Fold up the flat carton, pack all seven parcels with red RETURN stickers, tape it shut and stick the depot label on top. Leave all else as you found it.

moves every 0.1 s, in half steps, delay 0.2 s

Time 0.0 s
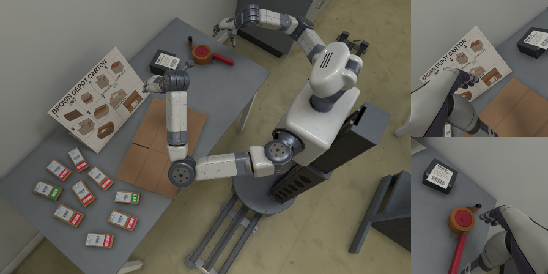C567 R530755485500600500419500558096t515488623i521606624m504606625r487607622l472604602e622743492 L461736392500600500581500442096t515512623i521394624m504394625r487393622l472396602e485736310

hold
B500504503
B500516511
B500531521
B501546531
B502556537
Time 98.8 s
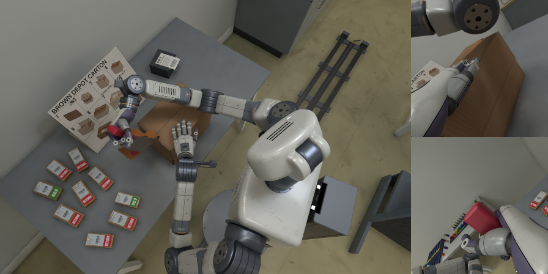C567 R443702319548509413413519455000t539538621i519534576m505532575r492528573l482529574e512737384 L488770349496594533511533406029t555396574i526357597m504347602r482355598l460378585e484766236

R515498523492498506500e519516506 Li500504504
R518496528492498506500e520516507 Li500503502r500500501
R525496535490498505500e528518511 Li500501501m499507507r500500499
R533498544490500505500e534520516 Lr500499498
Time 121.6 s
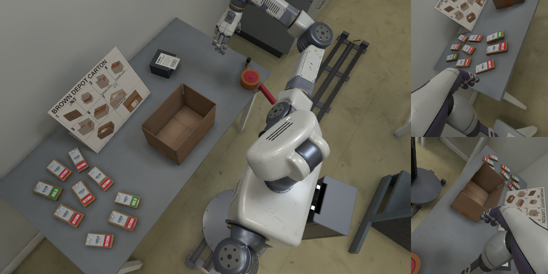C567 R532716445510599513440517422096t515488623i521606624m504607625r488607622l472604602e603685419 L415755195501600495528495404096t515512623i521394624m504394625r487393622l472396602e496688158

B502511459
B502515449
B502517441
B502520433
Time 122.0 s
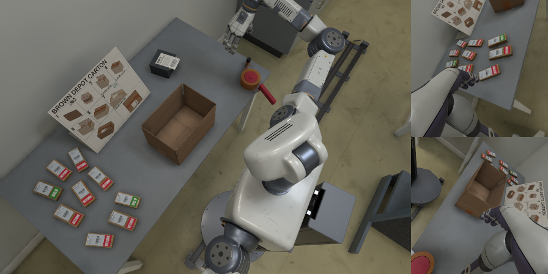C567 R545716445511599512433517428096t515488623i521606624m504607625r488607622l472604602e612685413 L405755207501600495519495402096t515512623i521394624m504394625r487393622l472396602e484688161

R498500499 B501521429
B500523423
B499525418
B497525417
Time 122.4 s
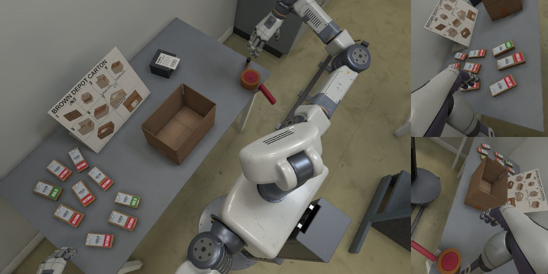C567 R572716438513599510420517442096t515488623i521606624m504607625r488607622l472604602e631684395 L389755232500600495500495400096t515512623i521394624m504394625r487393622l472396602e459688171

B496526415
B494526414
B492525415
B492523419
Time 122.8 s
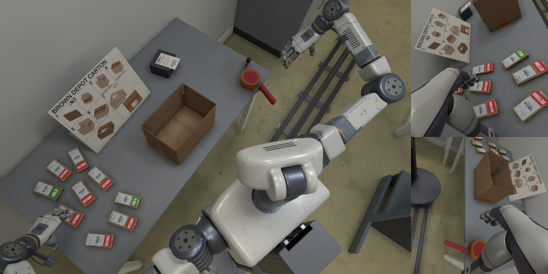C567 R605716421515599506409517463096t515488623i521606624m504607625r488607622l472604602e651684365 L378755264499600495476495403096t515512623i521394624m504394625r487393622l472396602e432688189

B491521423
B490519428
B490517434
B491514442
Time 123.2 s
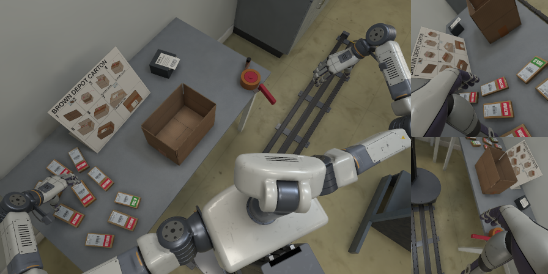C567 R634716396516599503403517485096t515488623i521606624m504607625r488607622l472604602e666684331 L377755295498600495454495411096t515512623i521394624m504394625r487393622l472396602e411688210

R500500500500500498500 B492512449
B493509458
B494507468
B496504478
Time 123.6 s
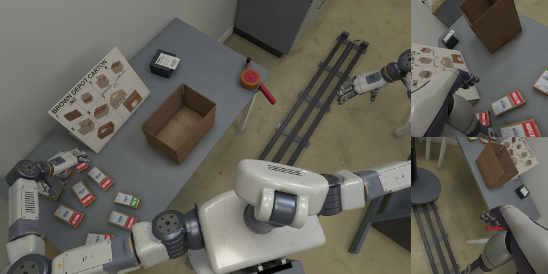C567 R651716374517599500401517501096t515488623i521606624m504607625r488607622l472604602e673684303 L382755316497600496440495420096t515512623i521394624m504394625r487393622l472396602e401688228

B498502488
hold
hold
hold
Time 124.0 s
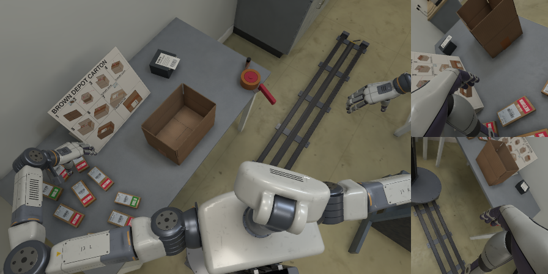C567 R657716366517598499402517506096t515488623i521606624m504607625r488607622l472604602e675685291 L384755323496600496436495423096t515512623i521394624m504394625r487393622l472396602e398688236

hold
hold
hold
R500506500e500506500 L500506500e500506500
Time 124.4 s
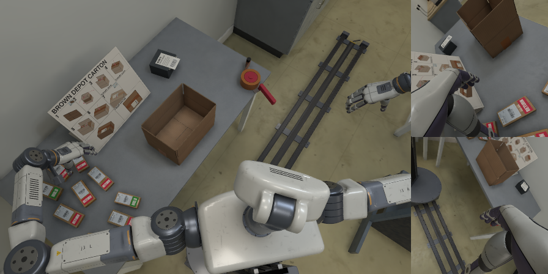C567 R657716366517598499402517506096t515488623i521606624m504607625r488607622l472604602e675685291 L384755323497600496436495423096t515512623i521394624m504394625r487393622l472396602e398688236

R500518500e500518500 L500518500e500518500
R500534500e500534500 L500534500e500534500
R500546500e500542500 L500546500e500544500
R500556500e501542496 L500556500e499548502
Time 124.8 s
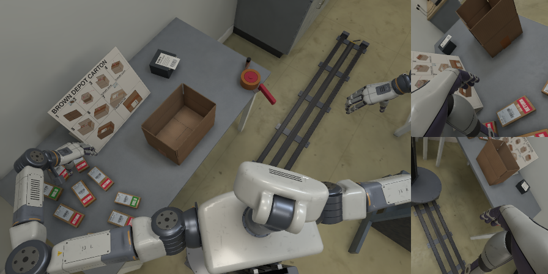C567 R657718366517598499402517506096t515488623i521606624m504607625r488607622l472604602e675686291 L384758323497600496436495423096t515512623i521394624m504394625r487393622l472396602e398689236

R500554500e501536496 L500554500e499546502
R500544500e499536498 L500544500e501540502
R500542500e500540500 L500542500e500542500
R500544500e500544500 L500544500e500544500
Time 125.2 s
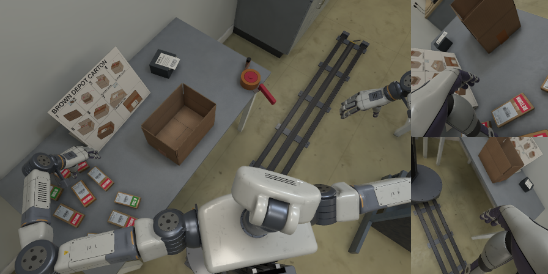C567 R657729366517598499402517506096t515488623i521606624m504607625r488607622l472604602e675694291 L384768323497600496436495423096t515512623i521394624m504394625r487393622l472396602e398698236

R500544500e500546500 L501544502e500546500
R500544500e500544500 L501544502e500544500
R500544500e500546500 L500544500e500544500
R500546500e500546500 L500546500e500544500
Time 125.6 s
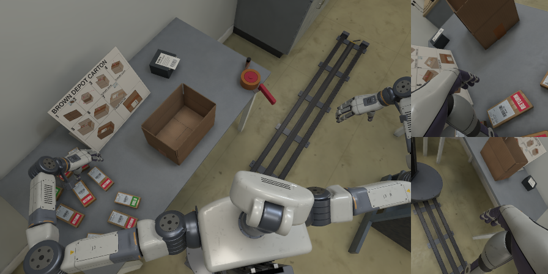C567 R657737366517598499402517506096t515488623i521606624m504607625r488607622l472604602e675702291 L384776323497600496436495423096t515512623i521394624m504394625r487393622l472396602e398707236

R500542500e500544500 L500542500e500544500
R500542500e500544500 L500542500e500544500
R500542500e500546500 L500540500e499544498
R500534500e501546502 L500534500e501542498
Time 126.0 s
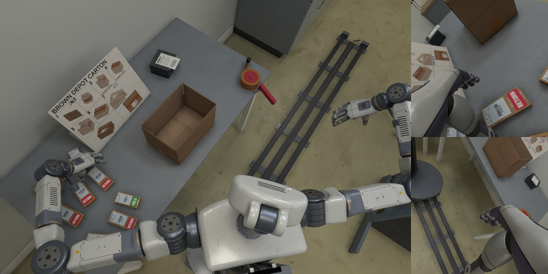C567 R657746366517598499402517506096t515488623i521606624m504607625r488607622l472604602e675711291 L384785323497600496436495423096t515512623i521394624m504394625r487393622l472396602e398715236

R500522500e499542504 L500522500e501534498
Re499524504
hold
R500500500 L500500500
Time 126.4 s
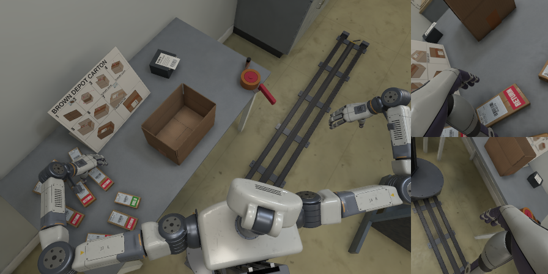C567 R657752366517598499402517506096t515488623i521606624m504607625r488607622l472604602e675720291 L384791323496600496436495423096t515512623i521394624m504394625r487393622l472396602e398723236

hold
hold
L500502500
E510500
E533499
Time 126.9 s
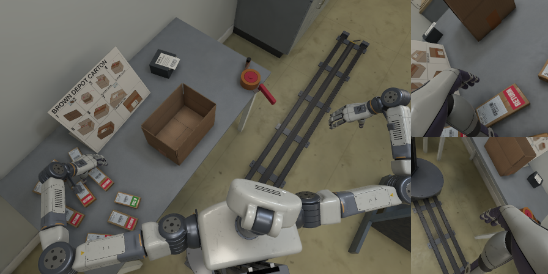C567 R657752366517598499402517506096t515488623i521606624m504607625r488607622l472604602e675721291 L384791323497600496436495423096t515512623i521394624m504394625r487393622l472396602e398724236

E566498
E601497
E629496
E646496
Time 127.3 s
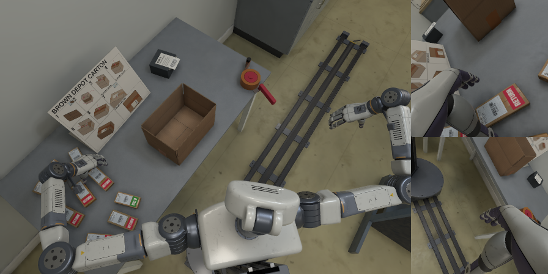C567 R657752366517598499402517506096t515488623i521606624m504607625r488607622l472604602e675721291 L384791323497600496436495423096t515512623i521394624m504394625r487393622l472396602e398724236

E652496
E643496
E623496
E592497
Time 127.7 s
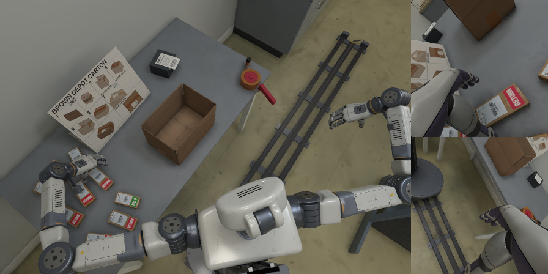C567 R657752366517598499402517506096t515488623i521606624m504607625r488607622l472604602e675721291 L384791323497600496436495423096t515512623i521394624m504394625r487393622l472396602e398724236

E555498
hold
hold
hold
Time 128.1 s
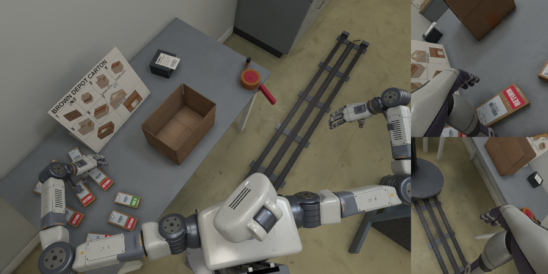C567 R657752366517598499402517506096t515488623i521606624m504607625r488607622l472604602e675721291 L384791323497600496436495423096t515512623i521394624m504394625r487393622l472396602e398724236

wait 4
Lr500501500
Li501500500r500519501l500505503
Li502500500m501500500r501549490l502531506
Lm502500500r502562461l506559489
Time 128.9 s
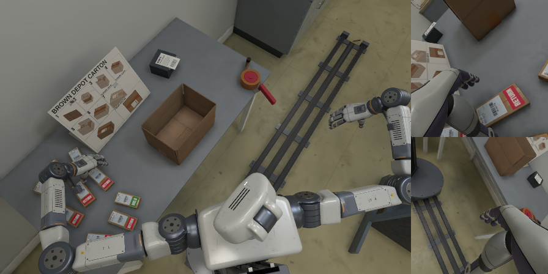C567 R657752366517598499402517506096t515488623i521606624m504607625r488607622l472604602e675721291 L384791323497600496436495423096t515512623i521394624m504394625r487394622l472396602e398724236

Lr502543449l506557461
Lr502517461l504530455
Lr501502484l501506469
hold
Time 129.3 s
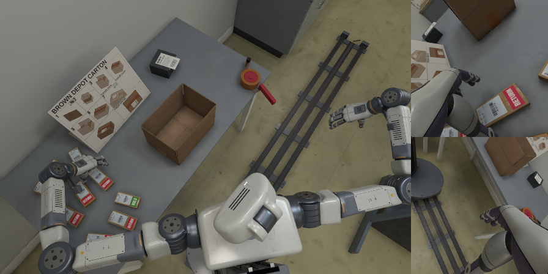C567 R657752366517598499402517506096t515488623i521606624m504607625r488607622l472604602e675721291 L384791323497600496436495423096t515512623i523394624m506394625r489460578l479461580e398724236

Lr500499495l501500495
Lt500492502i500506501m500505500l500500498
L500504497t500489502i500509501
L499510496m500505500r500500499
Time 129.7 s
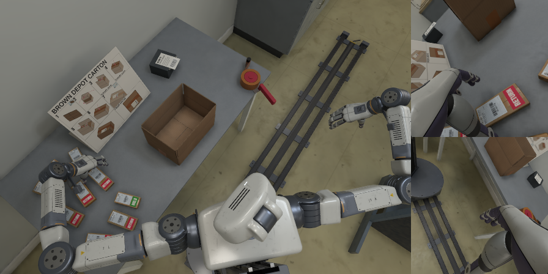C567 R657752366517598499402517506096t515488623i521606624m504607625r488607622l472604602e675721291 L384791323497600496436495423096t515512623i523395624m506394625r490460568l479461560e398724236

L500514494i501505500m500505500
L500514494500498500500t500497500i501505500m500505500
L500512494t500497500i500505500m500505500
L500514494t500497500i500505500m500505500
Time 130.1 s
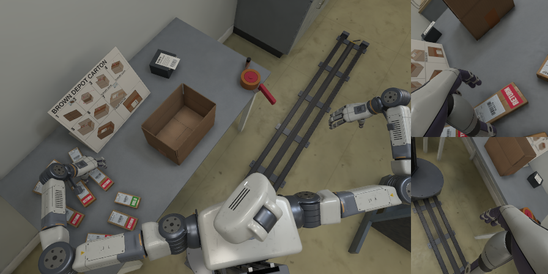C567 R657752366517598499402517506096t515488623i521606624m504607625r488607622l472604602e675721291 L384793322497600496436495423083t515501625i524405625m506401625r490459566l478461559e398724236

L500520497t500496500i500506500m500505500
L502530499i500506500m500505500
L500536500t500497500i500506500m500505500
L500540500t500497500i500506500m500505500
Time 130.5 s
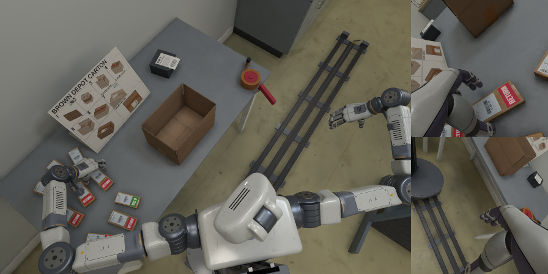C567 R657752366517598499402517506096t515488623i521606624m504607625r488607622l472604602e675721291 L384797322497600496437495423073t515497625i524412625m506407625r490459566l478461559e398724235

L500532500t500497500i500505500m500505500
L500524500t500497500i500505500m500505500
L500512500t500497500i500505500m500505500
Lt500497500i500505500m500505500
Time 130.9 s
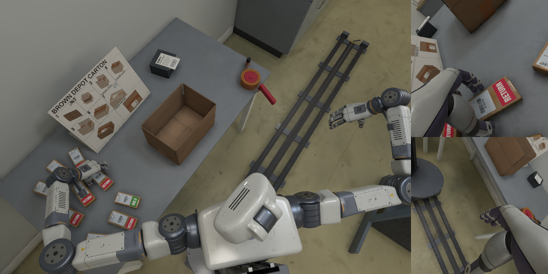C567 R657752366517598499402517506096t515488623i521606624m504607625r488607622l472604602e675721291 L385803322497600496437495423063t515494625i524419625m506413625r490459566l478461559e398725237

Lt500496500i500505500m500505500
Lt500496500i500505500m500505500
Lt500501500i499500500m500505500
Li500499500m500505500
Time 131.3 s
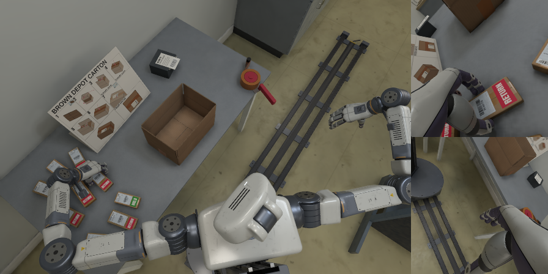C567 R657752366517598499402517506096t515488623i521606624m504607625r488607622l472604602e675721291 L385805322497600496437495423054t515491625i524424625m506420625r490459566l478461559e397725238

Lm500505500
Lm500505500
L500492500t500496500i500502500m500501500
L500484500t500489500i499505500m500502499r500500498l501499498
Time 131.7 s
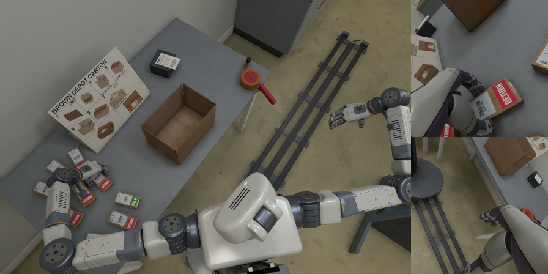C567 R657752366517598499402517506096t515488623i521606624m504607625r488607622l472604602e675721291 L385804322497600496437495423053t515492625i524423625m506425626r490459566l478461559e397725238

L500468500t501484499i499507499m500505498r500500497
L500454500m500507498r500500497l501499497
L500444500t500485498i500509498m500509497r500500497
L500446500m500509498r500500497l500500498
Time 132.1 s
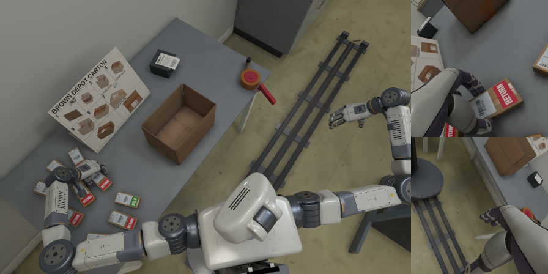C567 R657752366517598499402517506096t515488623i521606624m504607625r488607622l472604602e675721291 L384800322496600496437495423050t515490625i523425626m506425625r490459564l479460558e398725237

L500462500r500500497l500500498
Lt501484498i499507499r500500497l500500498
hold
Lr500499497l500499498
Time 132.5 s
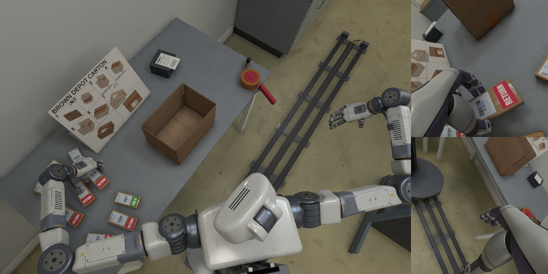C567 R657752366517598499402517506096t515488623i521606624m504607625r488607622l472604602e675721291 L385791322496600496437495423049t515490624i524426625m506426625r490460561l479460555e398723234

hold
L500500500
Lt501484499r500499498l500499498
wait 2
L514488504498500501500r499499499
L532472510
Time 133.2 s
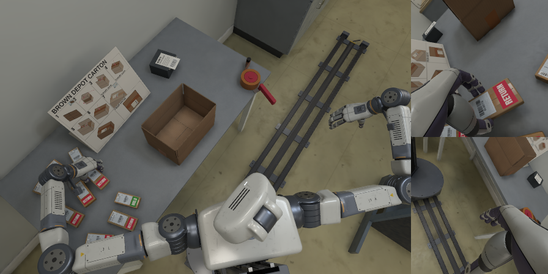C567 R657752366517598499402517506096t515488623i521606624m504607625r488607622l472604602e675721291 L384791322497600496437495423049t515490624i524426625m506426625r490458557l478458551e398723234

L558446519495500504500
L582426525493498504500
L597412527492498507500
L604406529494498505500
